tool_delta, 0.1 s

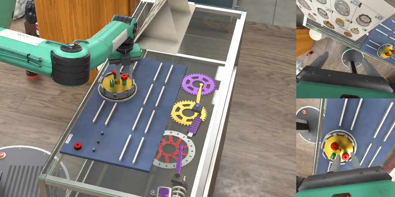R -64 1089 1405, 0 100 0, 98 0 22, 33. L -61 866 1791, 0 100 0, 0 0 -100, 110. Base. Camera 1170, 1 65 76, 100 -2 0

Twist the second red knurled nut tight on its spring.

R500500500499500447500 L500500500 B500500500
